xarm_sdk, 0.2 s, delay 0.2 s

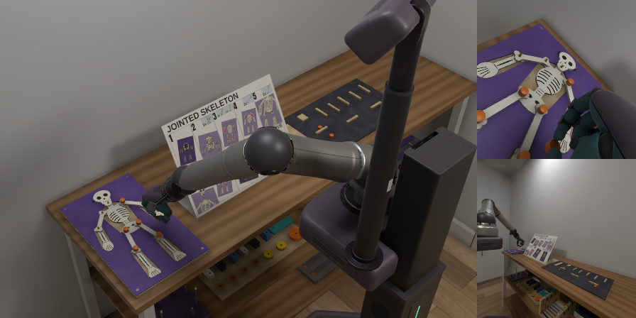R 486 375 80, 0 -1 -100, 98 18 0, 3, tips 18 33 107, 19 58 108, 7 44 67, -10 42 60, -22 40 54. Base. Camera -569 975 1364, 57 -49 -66, -65 -76 0
arm.set_servo_cartesian([485.6, 374.8, 80.3, -179.7, 0.5, 100.1])
arm.set_gripper_position(25)
arm.move_thumb(17.5, 33.1, 106.7)
arm.move_index(18.7, 57.9, 108.5)
arm.move_middle(6.6, 43.8, 67.1)
arm.move_ring(-9.6, 41.8, 59.6)
arm.move_little(-21.6, 40.5, 54.0)
base.move(0.0, 0.0, 0.0)

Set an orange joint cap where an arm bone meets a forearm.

arm.set_servo_cartesian([565.5, 456.2, 80.4, -179.9, 0.1, 120.6])
arm.set_gripper_position(0)
arm.move_thumb(17.0, 36.0, 105.5)
arm.move_index(19.6, 51.9, 104.5)
arm.move_middle(6.6, 45.1, 64.3)
arm.move_ring(-10.6, 42.8, 57.6)
arm.move_little(-21.7, 41.7, 51.4)
base.move(0.0, -0.2, 0.0)
